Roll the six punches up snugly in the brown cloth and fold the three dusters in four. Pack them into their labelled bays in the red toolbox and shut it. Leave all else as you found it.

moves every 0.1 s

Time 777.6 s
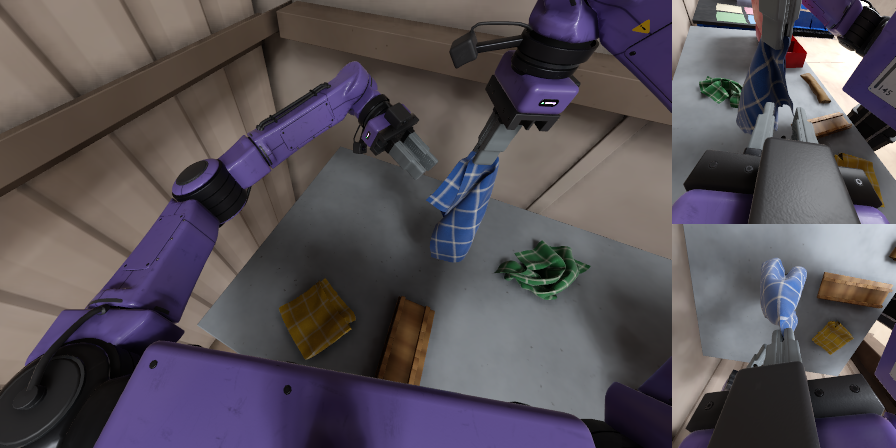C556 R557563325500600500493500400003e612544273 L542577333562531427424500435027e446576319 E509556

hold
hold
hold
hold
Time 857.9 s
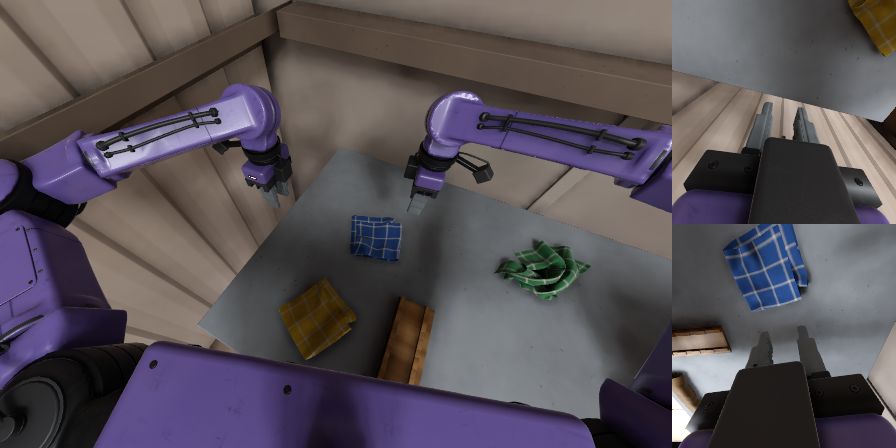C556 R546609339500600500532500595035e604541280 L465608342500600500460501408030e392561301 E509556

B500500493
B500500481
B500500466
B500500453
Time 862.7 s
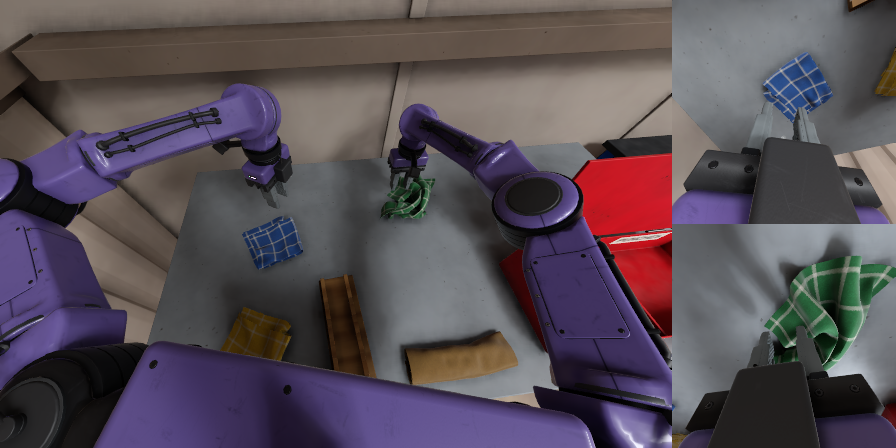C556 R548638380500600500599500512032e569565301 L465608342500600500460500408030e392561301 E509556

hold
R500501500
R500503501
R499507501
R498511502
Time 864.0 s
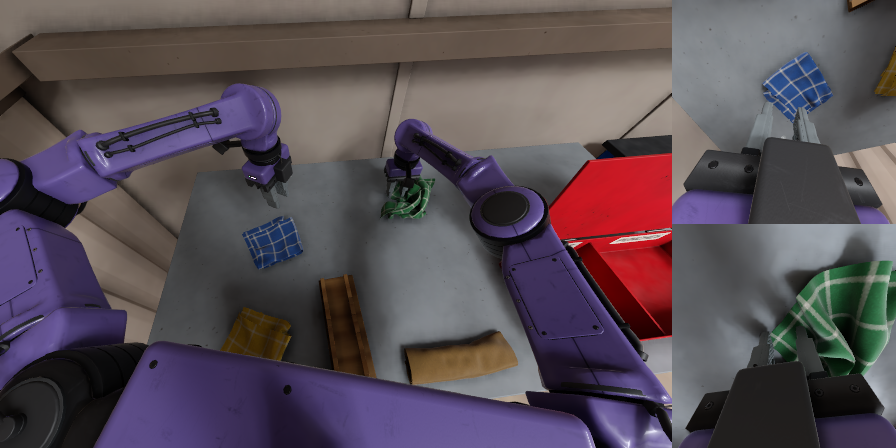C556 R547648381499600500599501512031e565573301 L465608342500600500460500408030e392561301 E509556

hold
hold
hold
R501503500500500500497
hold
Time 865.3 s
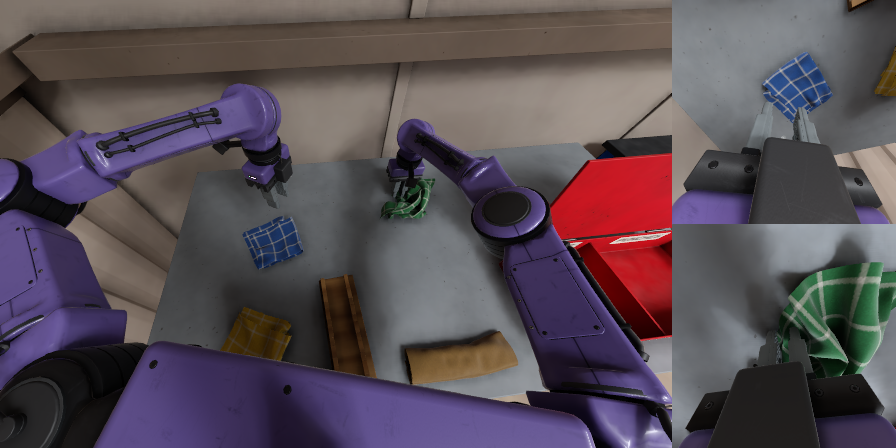C556 R549648382499600500599501511016e565573301 L465608342500600500460500408030e392561301 E509556

R501503500500500500497
hold
R500503500500500500497
hold
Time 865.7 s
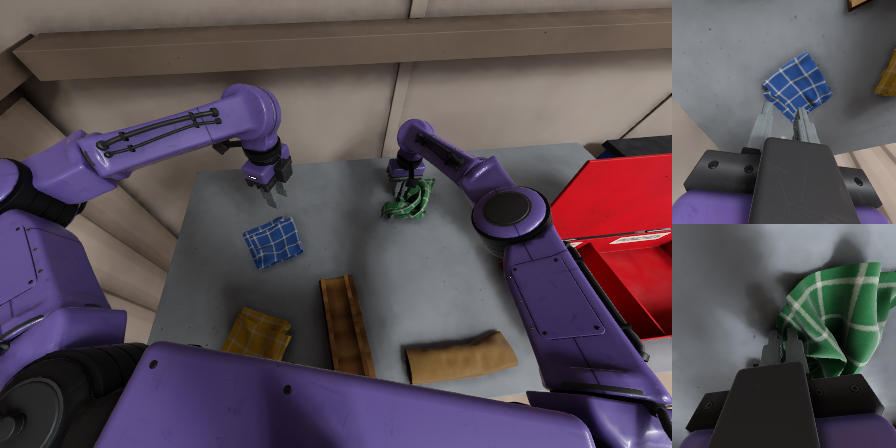C556 R549648382500600500599500511010e566573301 L465608342500600500460500408030e392561301 E509556

R499503500500500500497
hold
R499502500500500500497
R499501500
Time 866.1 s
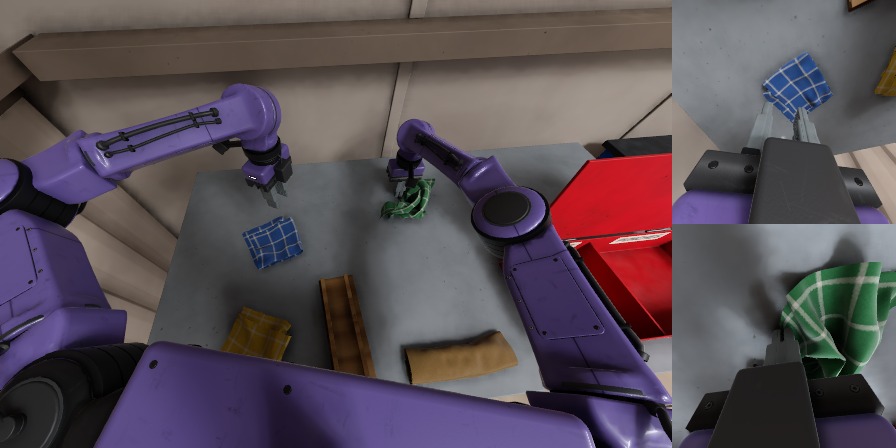C556 R549648382500600500599500511003e565573301 L465608342500600500460500408030e392561301 E509556

hold
R500501500
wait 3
R500499500
R500497500500499500500
R500493499
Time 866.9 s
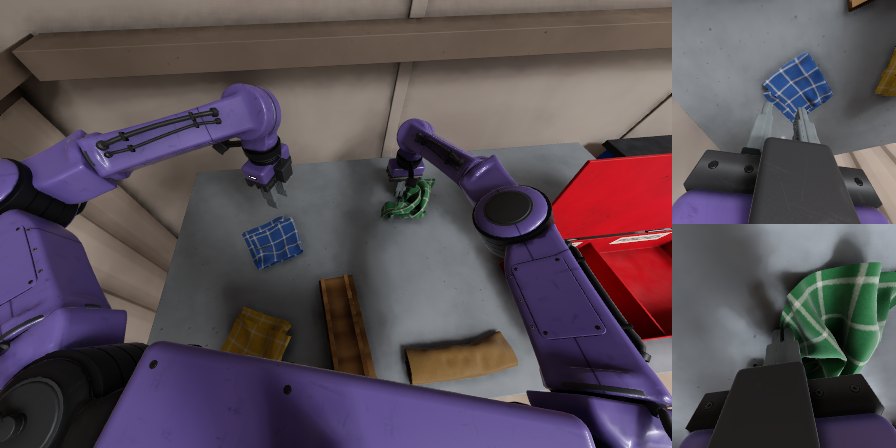C556 R549647381500600500599500511003e566572301 L465608342500600500460500408030e392561301 E509556

R500489498
R500483497500499500500e511487499
R500479496e512485499
R500477496499498500500e510485497
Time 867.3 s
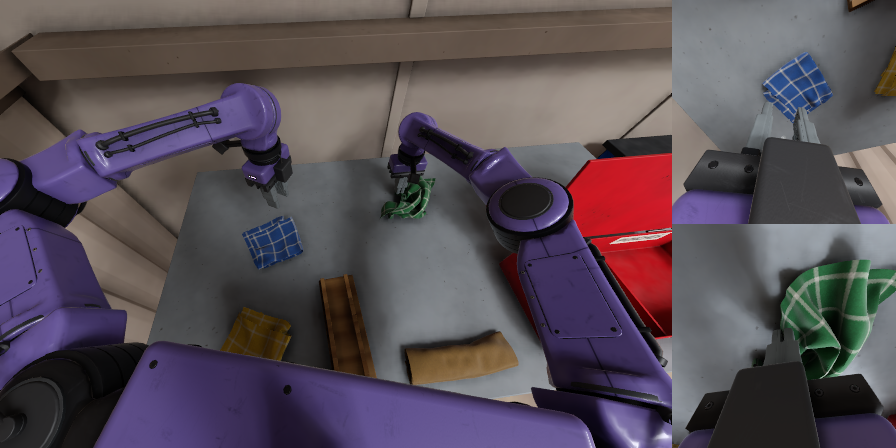C556 R549642381500600501599500513003e569568301 L465608342500600500460500408030e392561301 E509556

R500478496
R500481496
R499484497500499500500
R500489498
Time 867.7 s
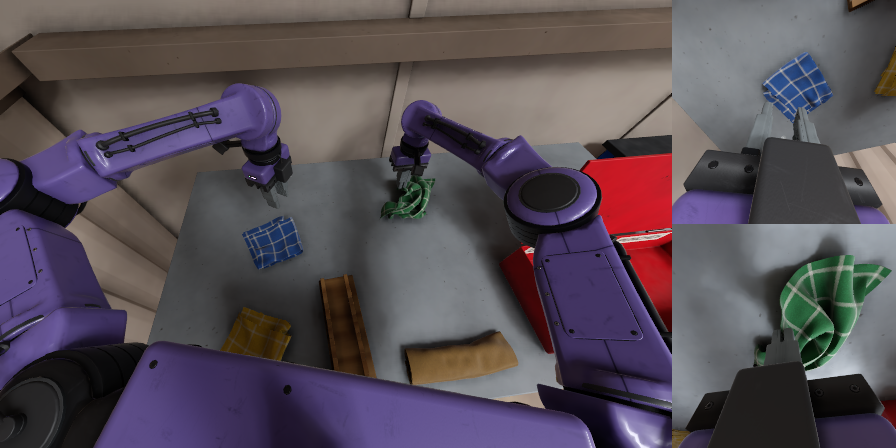C556 R549635379500600500599500514003e572562300 L465608342500600500460500408030e392561301 E509556

R500493498
hold
hold
hold
R500497499 L500499500500500499500
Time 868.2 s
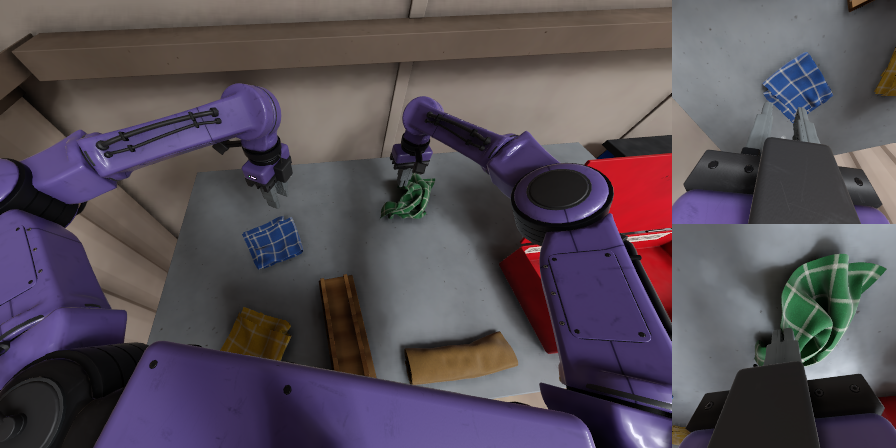C556 R549633379500600500599500515003e573561300 L465608342500600500460500408030e392561301 E509556

R501493499500499500500 L501499500500499498500
R501486497500498500500 L502498500499499496500
R500479495500497500500 L503497501499498494500
R499470493500496500500 L504495502498498492500
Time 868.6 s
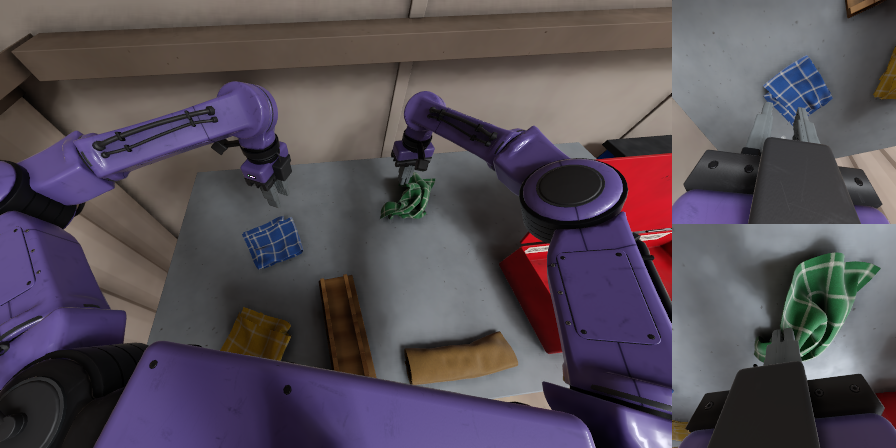C556 R549629378500600500599500517003e574558299 L466608342505600499461501408030e391561300 E509556

R499465491499495500500 L505494502498498489500
R498461490499493500500e510480492 L506494502498497488500
R497459489499492501500 L507494502498497487500
R496459488500491500500 L508494502497497486500
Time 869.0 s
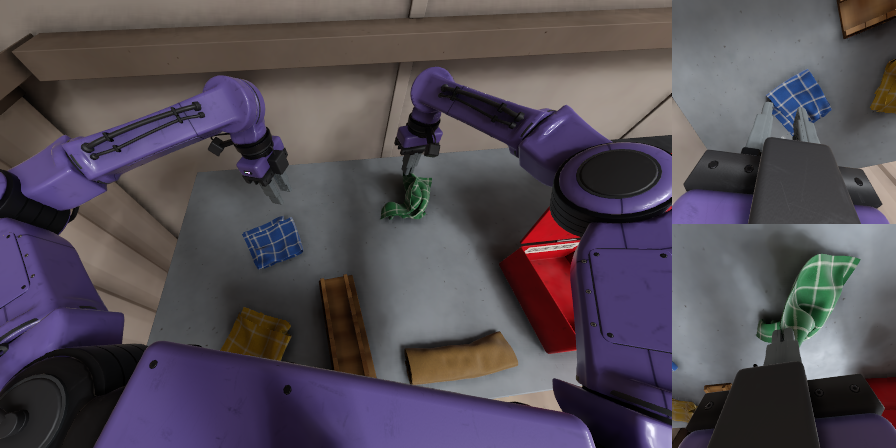C556 R549617375500600500597500523003e578550296 L467606343517599498464504407030e388563298 E509556

R496459488500490500500 L508494503497497485500
R495459487500489500500 L508494503497497484500
R493459486499488500500 L509494503497497484500
R491461486499487500500 L510495503496497484500
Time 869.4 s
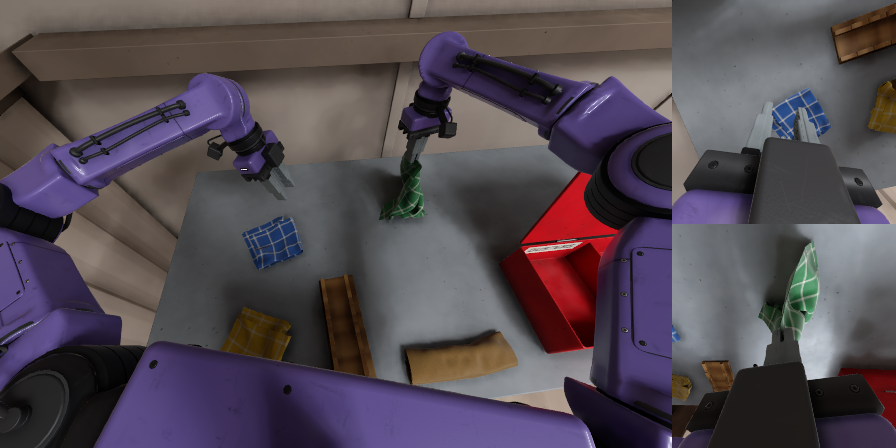C556 R547600370500600501593500538002e580541293 L471603344538592495470507405030e385565295 E509556

R489462485499485500500e502485492 L510494503496497484500
R488462485500484500500e502487493 L510495503496497483500e494511493
R487462484500483500500 L510494503496497483500e493513493
R486463484500483500500 L510495503495497482500e494512494
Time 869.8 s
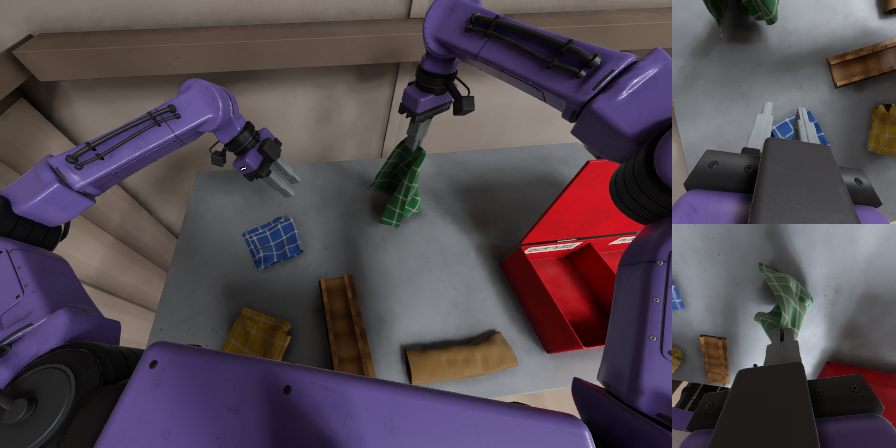C556 R542586364500600501583500555002e581536289 L475602345556582492475508404030e383569293 E509556

R485464484499482500500 L511494503495497482500
R484465483499482500500 L511495503495498482500
R484465483499482500500 L511495502496498483500
R485466483500482500500 L511495501495498483500
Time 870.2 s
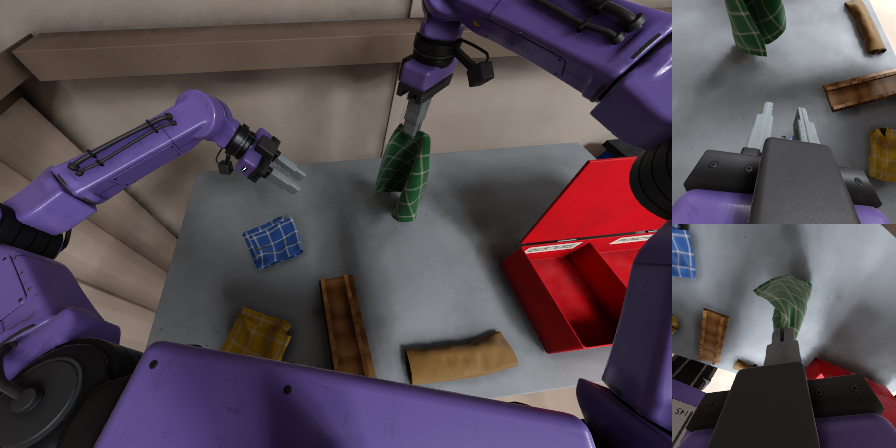C556 R537572358500600500569500573002e579530287 L479599346574567489479507402030e382572291 E509556

R485467483500481500500 L511495501495498483500
R485468483500481500500 L511495501495498484500
R484470483499482500500 L510496502495498484500
R484471484500482500500e492492496 L510496501495498484500
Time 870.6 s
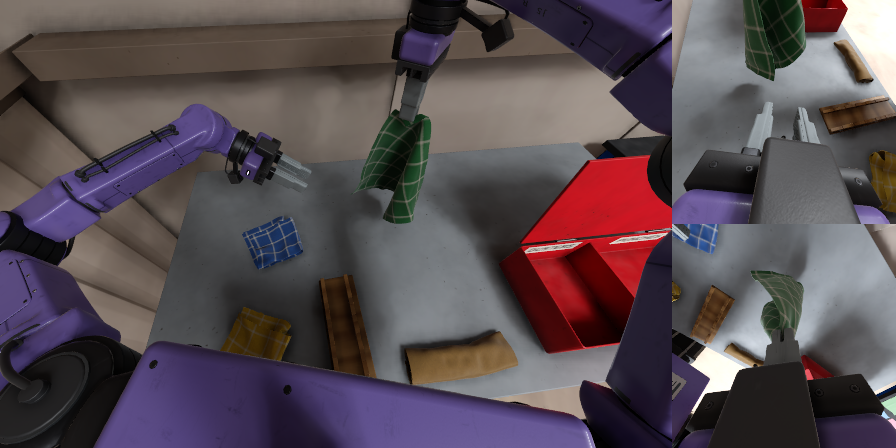C556 R531560352500600500549500587002e576525284 L483598347586550487483505402030e381575290 E509556

R484473484500482500500e492493497 L509496501495499485500
R484474484500482500500e491493496 L509496501496499485500
R485476484500483500500e490492496 L509496501496499486500
R487480486500485500500 L508497501496499488500
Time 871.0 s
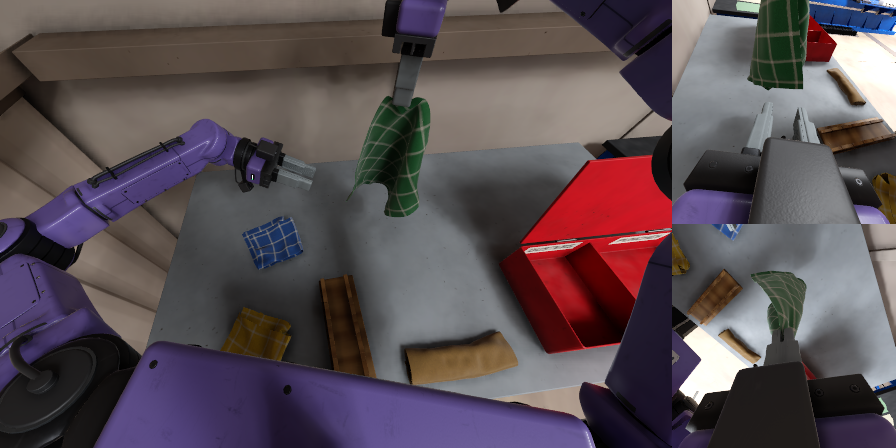C556 R525551346500600500528500596002e573523282 L486596347594531486485502401030e381579290 E509556

R489484489500487500500 L507497501497499491500
R493489492499491500500 L505498501498500493500
R496493495499494500500 L503499500
L502500499499500498500
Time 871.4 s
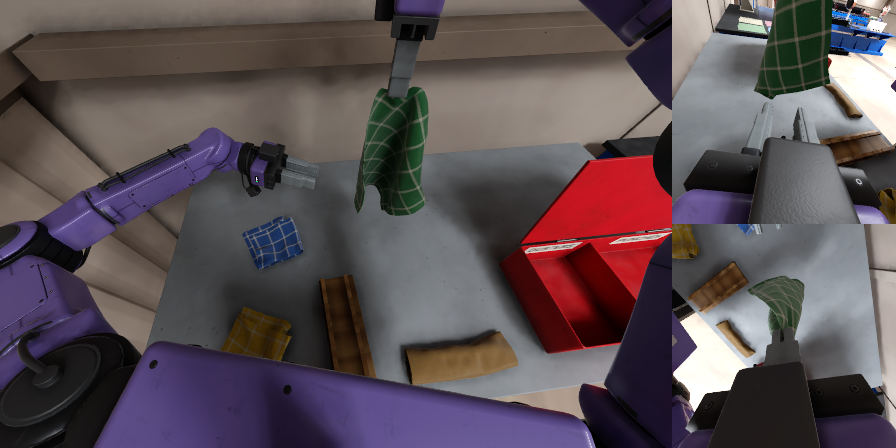C556 R522546343500600500515500599002e571521281 L488596347597522486485500401030e382581290 E509556

R499499499
L500500500
hold
hold
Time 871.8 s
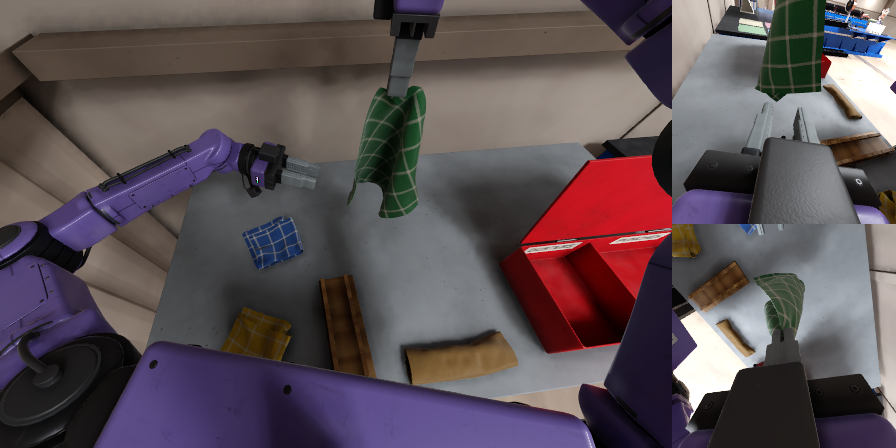C556 R522546342500600500515500599002e570521281 L488596347597521486486500401030e382581290 E509556

hold
hold
hold
hold
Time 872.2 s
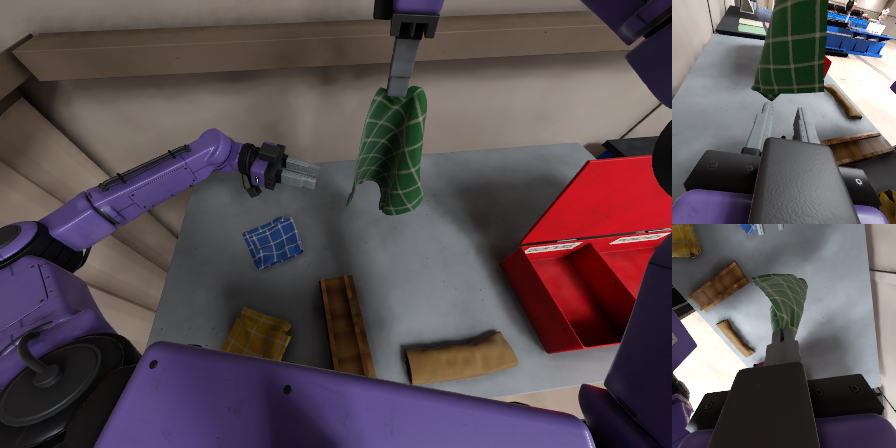C556 R522546342500600500515500599002e571521281 L488596347597521486486500401030e382581290 E509556

hold
hold
hold
hold
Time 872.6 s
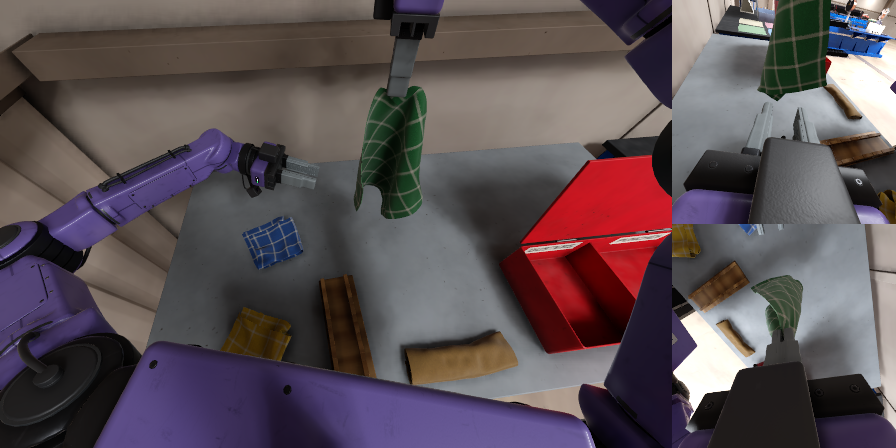C556 R522546342500600500515500599002e571521281 L488596347597521486486500401030e382581290 E509556

hold
hold
hold
hold
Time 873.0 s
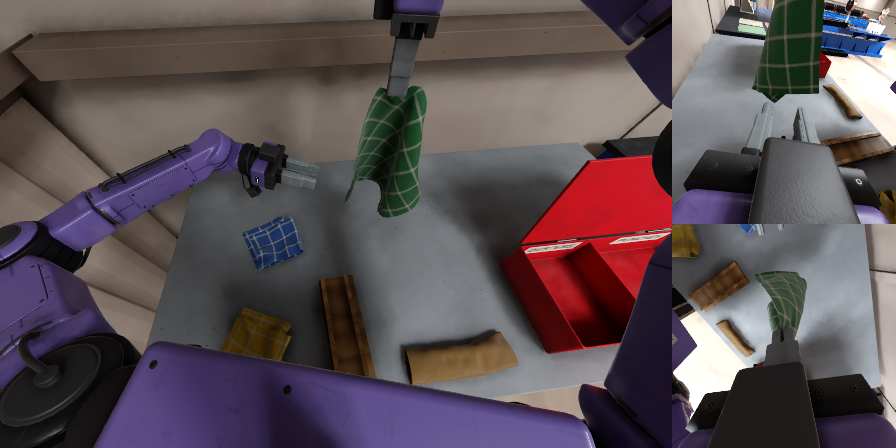C556 R522546342500600500515500599002e571521281 L488596347597521486486500401030e382581290 E509556

hold
hold
hold
hold
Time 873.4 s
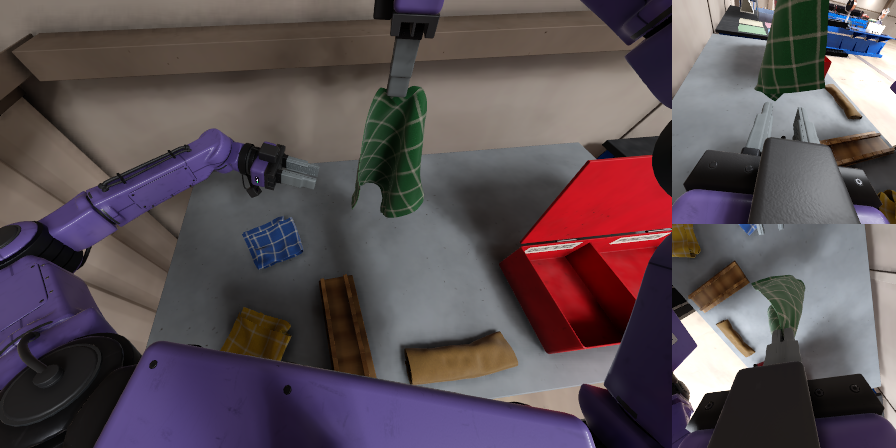C556 R522546342500600500515500599002e571521281 L488596347597521486486500401030e382581290 E509556

hold
hold
hold
hold
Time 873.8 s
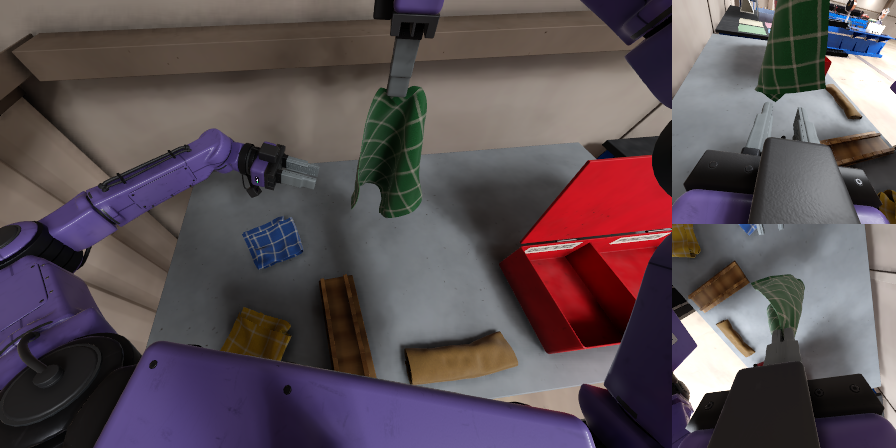C556 R522546342500600500515500599002e571521281 L488596347597521486486500401030e382581290 E509556

hold
hold
hold
hold
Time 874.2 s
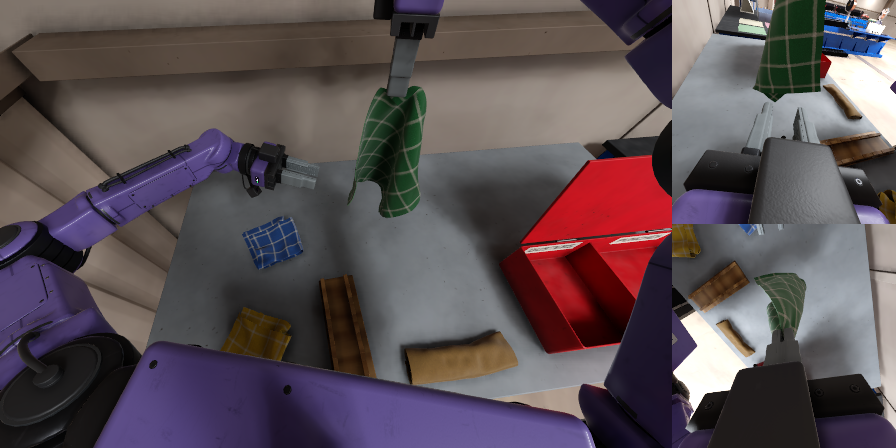C556 R522546342500600500515500599002e571521281 L488596347597521486486500401030e382581290 E509556

hold
hold
hold
hold
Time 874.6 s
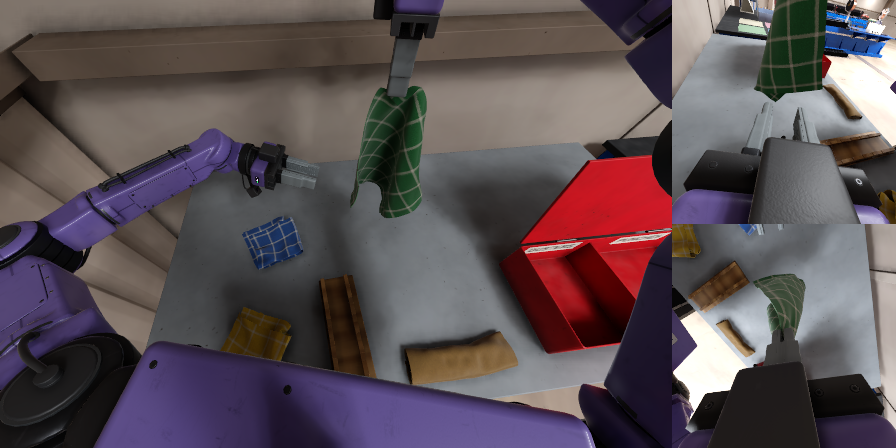C556 R522546342500600500515500599002e571521281 L488596347597521486486500401030e382581290 E509556

hold
hold
hold
hold
hold
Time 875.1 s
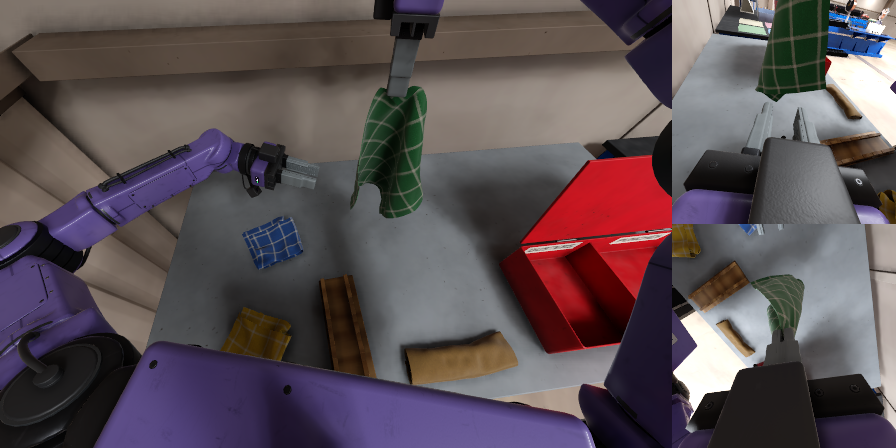C556 R522546342500600500515500599002e571521281 L488596347597521486486500401030e382581290 E509556

R500500500500501500500
R500500500500503500500 L500499500
R500499500500505500500 L500498500500499500500
R500499500501507500500
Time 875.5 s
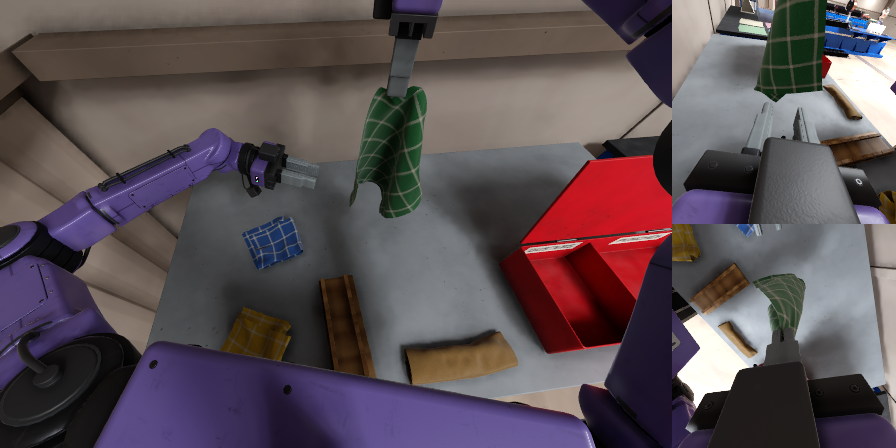C556 R522546343500600500519500598002e570521281 L488595348597521487486500401030e382581290 E509556

R500499500501509500500 L501498501500498500500
R500500499500511500500 L501497501
R500500499500513500500 L501497502500498500500
R500500500500514500500 L500497502500498500500
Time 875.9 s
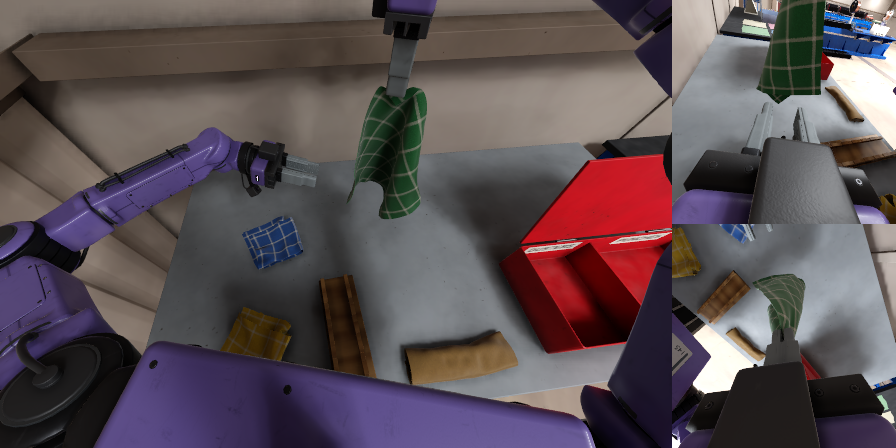C556 R522546342500600500531500595002e570519280 L488594348597521488488500401030e382581290 E509556

R500500500500516500500 L500496502500497500500
R500500500500516500500 L500496501
R501500500500516500500e499498498 L501496501500498500500
R501499500500516500500 L501497501500498500500
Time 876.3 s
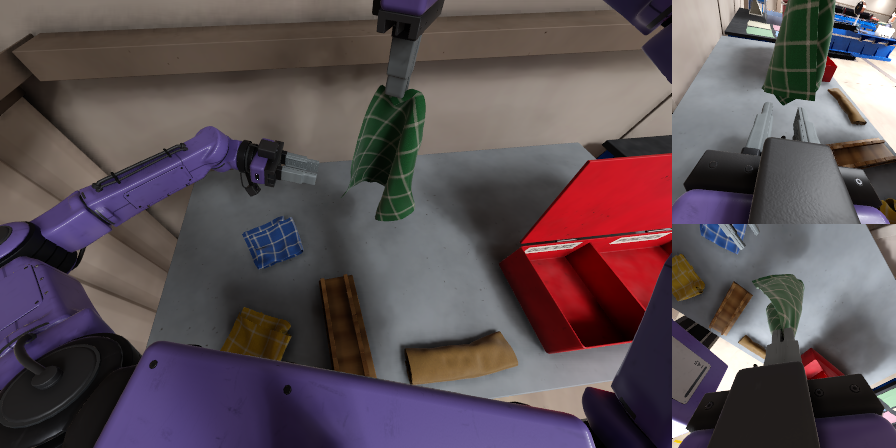C556 R522546343500600500549500587002e569518279 L489593349597521491491500400030e381580289 E509556

R501499500500517500500 L501496502500497500500
R500500500500517500500 L500496502500497500500
R500500499500517500500 L500496502500497500500
R499500499500516500500 L500496502
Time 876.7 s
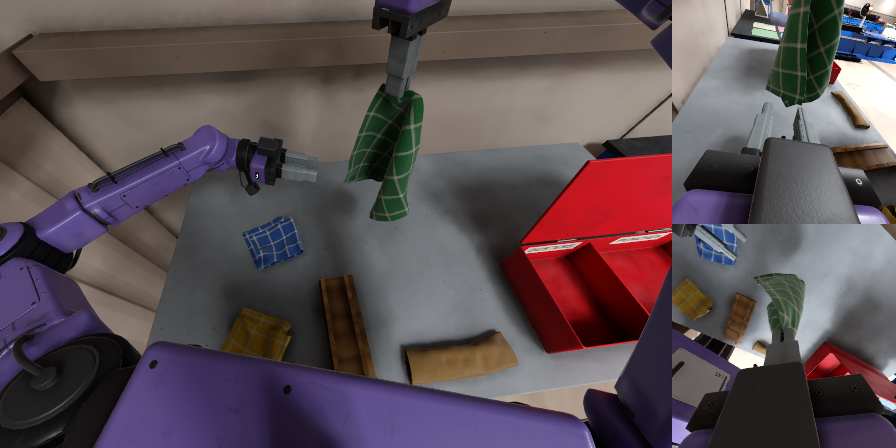C556 R522546342500600500569500572002e568517277 L489592350598521495495500400030e380579289 E509556

R500499500500516500500 L501496502500497500500
R500500500500516500500 L501496502
R501500500500517500500 L500497502500497500500
R500500500500517500500e499498498 L500497501501498500500
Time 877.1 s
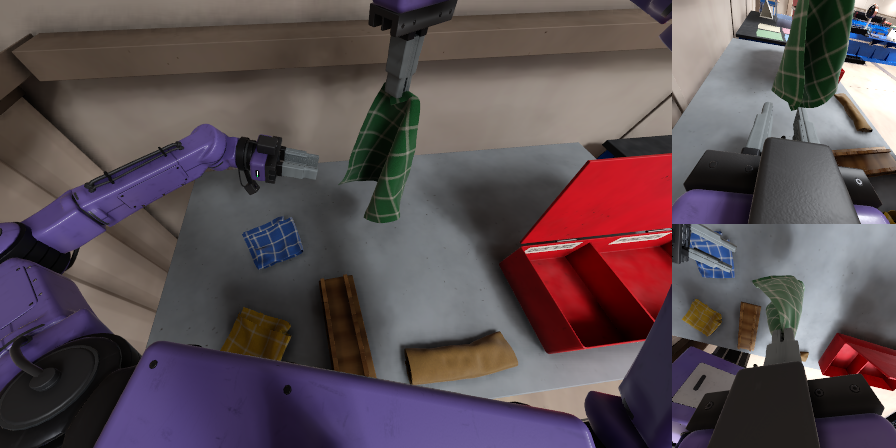C556 R522546342500600500583500556002e567515276 L489590350598521498498500400030e380579288 E509556

R500500500500516500500 L500496501501497500500
R500500500500516500500 L501496502
R500500500500516500500 L501496502500497500500
R500499500500516500500 L501497502
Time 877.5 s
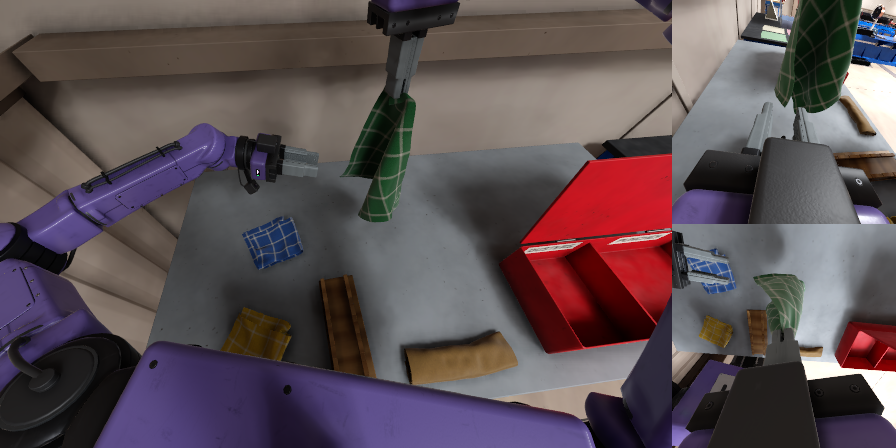C556 R522546343500600500593500538002e566514275 L489589351598521501501500400030e380578287 E509556

R500499500500516500500 L500496502500497500500
R500499499500516501500 L500497502
R501500499500515500500 L500496501500497499500
R500500499500513500500 L500497501
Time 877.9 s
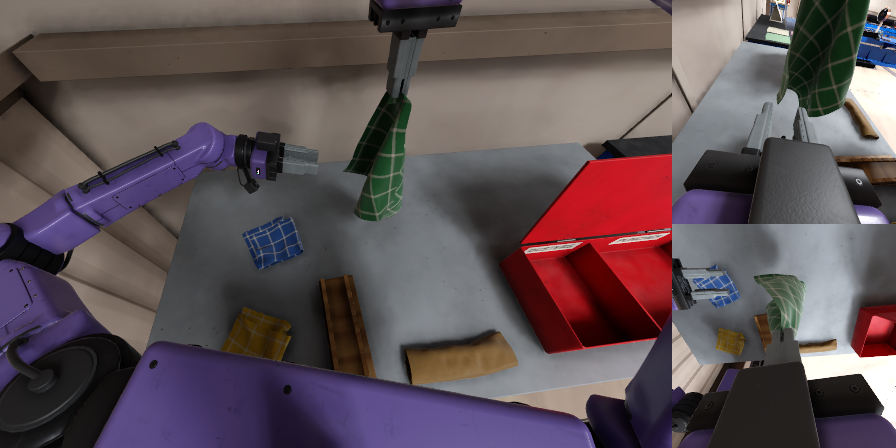C556 R522546342500600500598500519002e564513274 L489588352598521504504500400030e379578287 E509556

R500500500500511500500 L500497501500498500500e499503498
R500500500500508500500
R500500500500507500500 L501499501
L501499501500499500500
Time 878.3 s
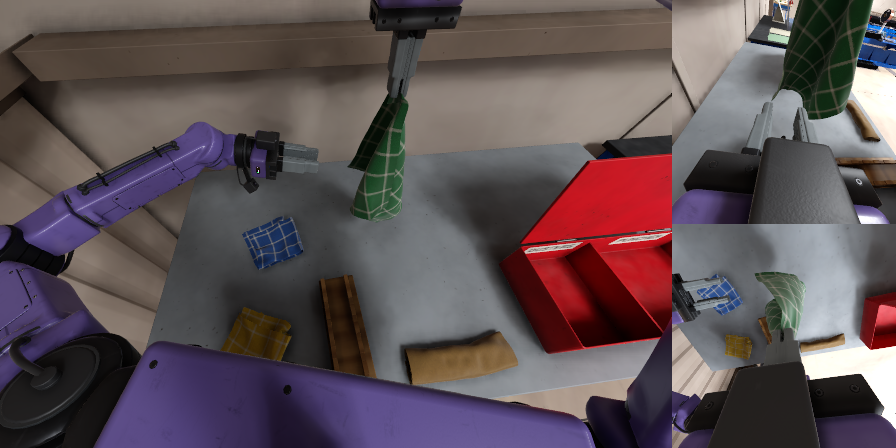C556 R522546342500600500600500508002e563513273 L489587352598521506506500400030e379578287 E509556

R500500500500503500500
hold
hold
hold
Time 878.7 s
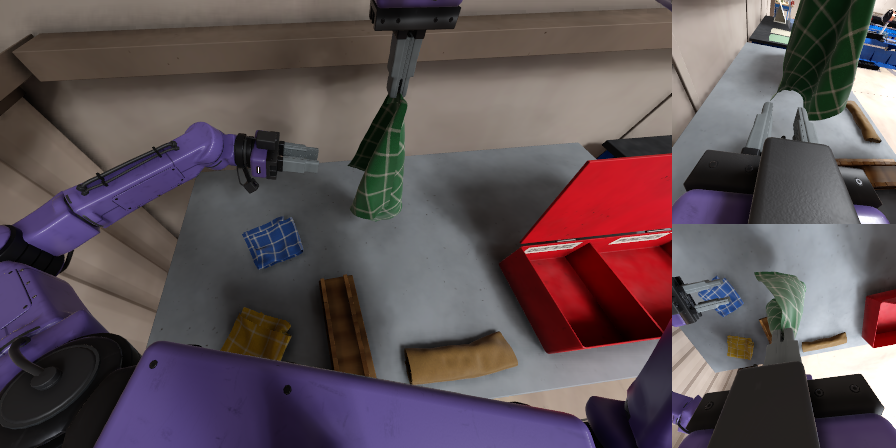C556 R522546343500600500600500507002e563512273 L489587352598521506507500400030e379578287 E509556

hold
hold
hold
hold
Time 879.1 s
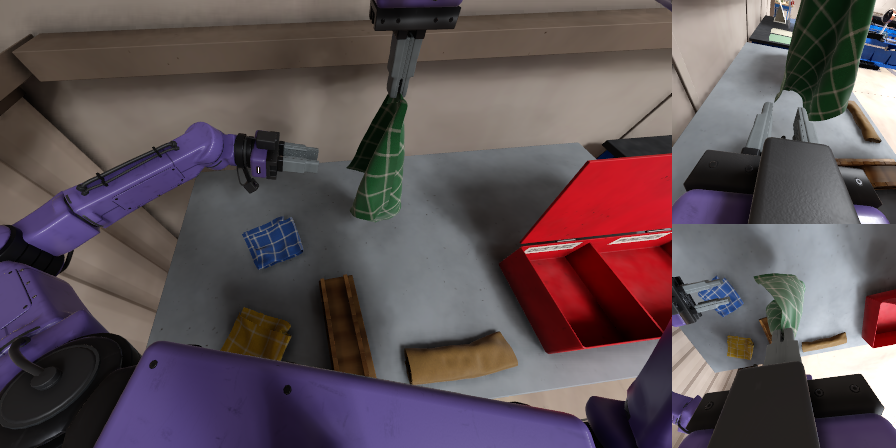C556 R522546343500600500600500507002e563512273 L489587352598521506507500400030e379578287 E509556

hold
hold
hold
hold
hold
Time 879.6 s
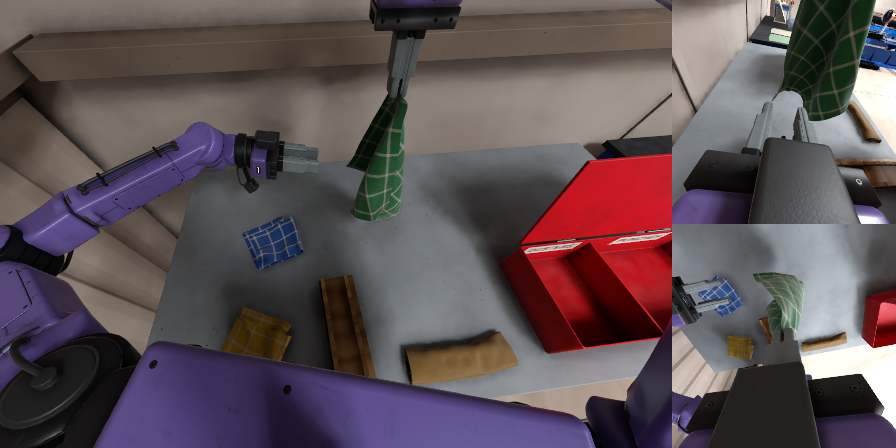C556 R522546343500600500600500507002e563512273 L489587352598521506507500400030e379578287 E509556

L502500500500501500506
L504500501501501501500
L508500502502502503500
L512500504503503504500
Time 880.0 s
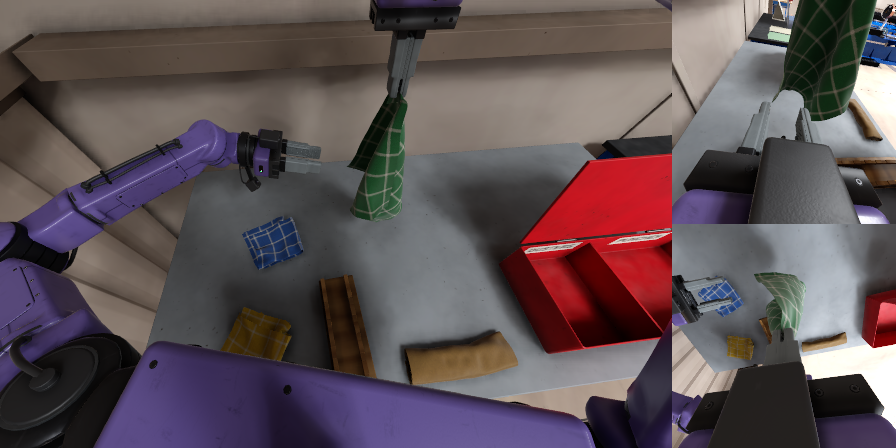C556 R522546343500600500600500507002e563512273 L491587353597523505505502400036e380578288 E509556

L518501505504505506500
L522501506505506507500
L525501506506506507500
L526501506506505506500
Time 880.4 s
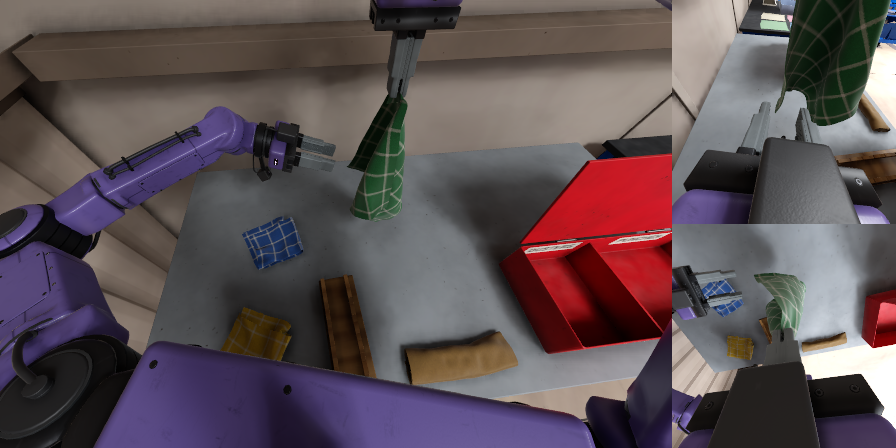C556 R522546343500600500600500507002e563512273 L499588355595531499497508400036e386578296 E509556

L525501504504504504500
L522501503
L519502502
L517503501
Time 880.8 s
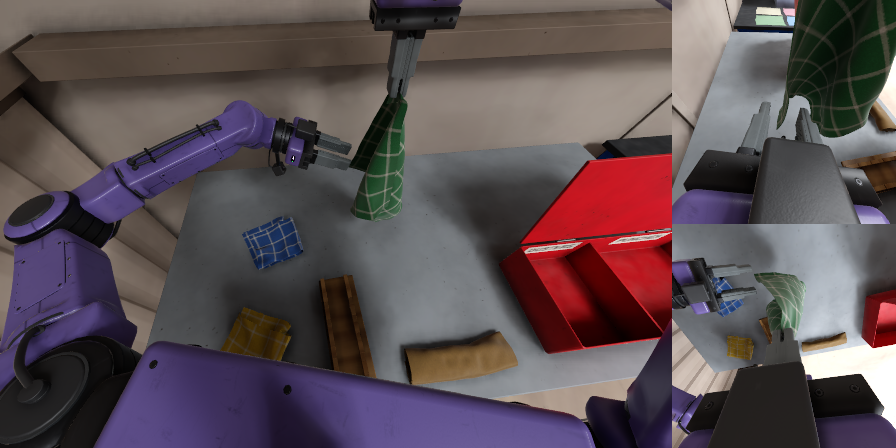C556 R522546343500600500600500507002e563512273 L507588356594533497493511401036e392577302 E509556

L515505500
L514505499
L511506499
L509505498
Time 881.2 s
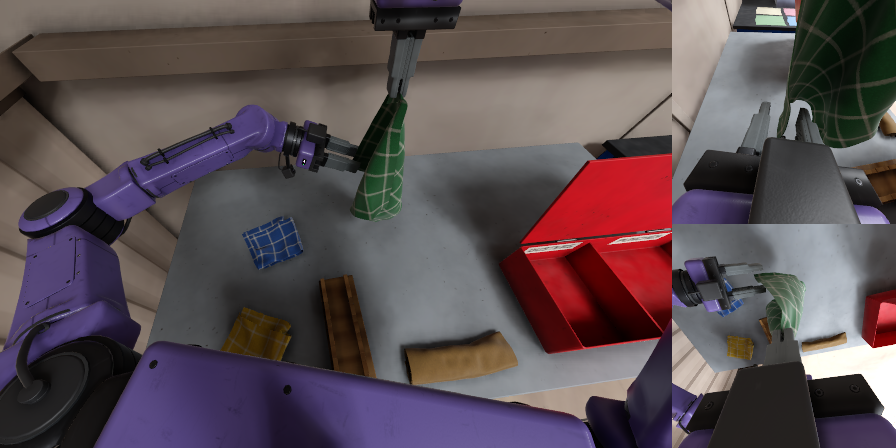C556 R522546343500600500600500507002e563512273 L512590356594533497494511401036e395577304 E509556

L506504498
hold
L502501499
hold
hold
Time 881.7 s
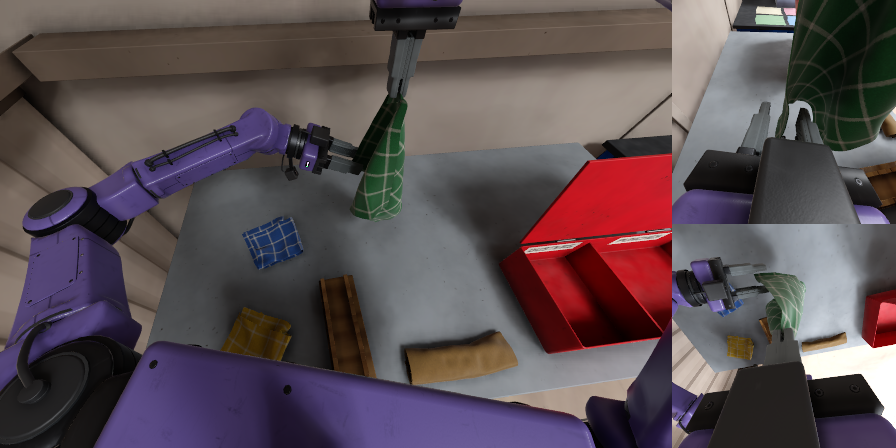C556 R522546343500600500600500507002e563513273 L513591355594533498494511401036e396578305 E509556

hold
L500500500500500500494
hold
hold
L500500500500500500494
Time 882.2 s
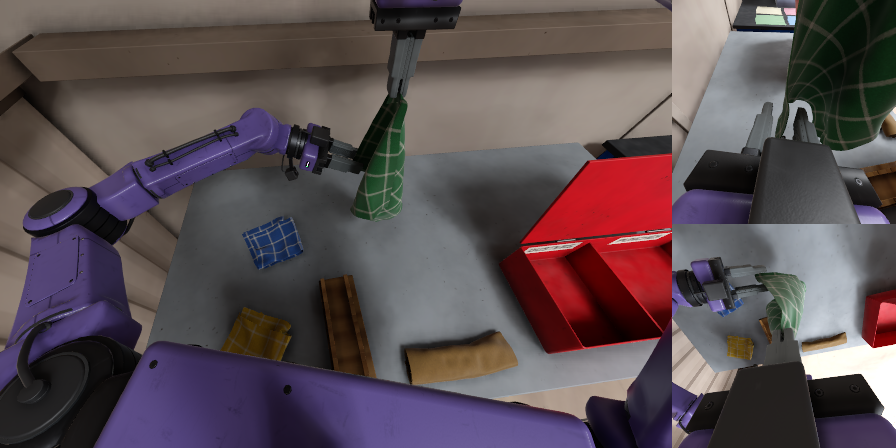C556 R522546343500600500600500507002e563513273 L513591356594533498494511401030e396578305 E509556

hold
L500500500500500500494
hold
L500500499500500500494
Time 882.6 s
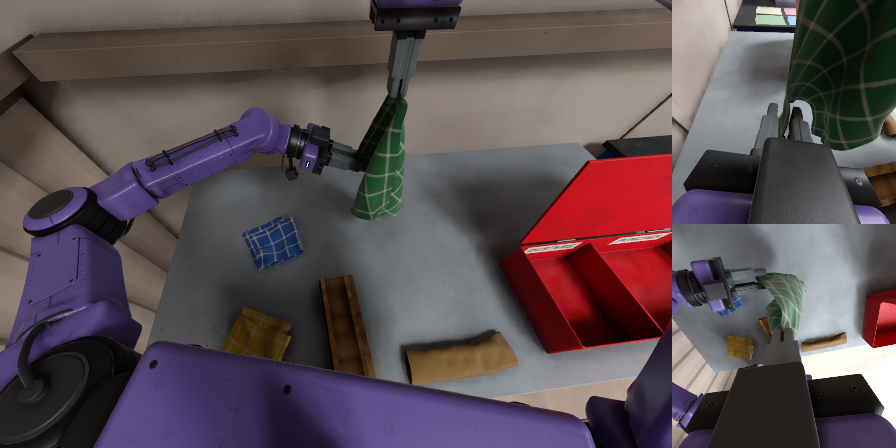C556 R522546343500600500600500507002e563513273 L513591356594533498494511401018e396578305 E509556

hold
L500500500500500500496
hold
L500499500500500500497
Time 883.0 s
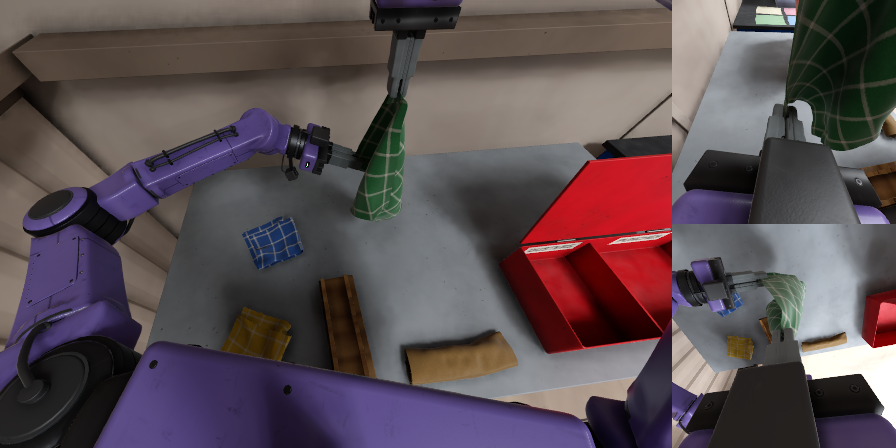C556 R522546343500600500600500507002e563512273 L513591356594533498494511401006e396578305 E509556

hold
hold
hold
L500500500
L500500500500500500504
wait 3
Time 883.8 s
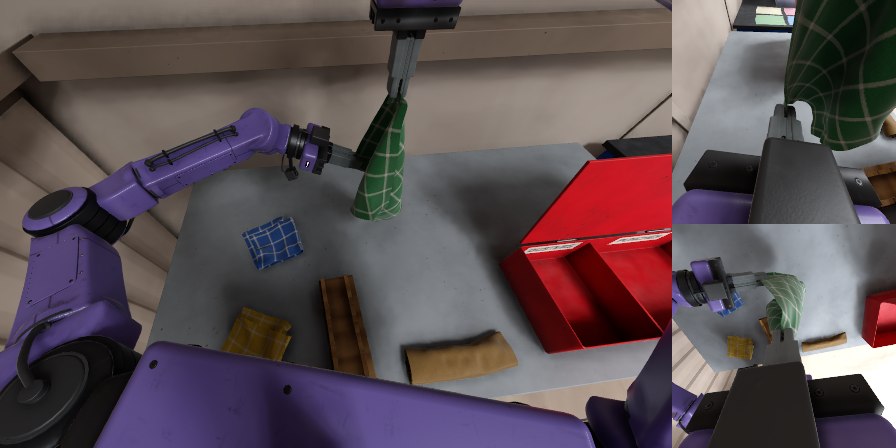C556 R522546343500600500600500507002e563513273 L513591356594533498494511401002e396578305 E509556

hold
hold
R502500500500499500500 L500500500500500501500
R504501500500498500500 L499500501500500503500
